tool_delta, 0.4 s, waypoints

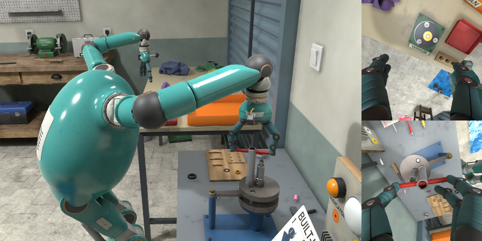R 198 434 824, 0 100 1, -94 0 34, 82, tips 0 -54 145, 12 56 146, -12 34 146. L -208 473 1810, 1 100 0, 39 0 -92, 126, tips 0 75 145, 12 -74 147, -12 -74 147. Base. Camera 726, -1 38 92, 100 2 0

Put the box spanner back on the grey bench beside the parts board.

R501503482500500500485t500516500i500478499m500500500 L500500500 B500500500
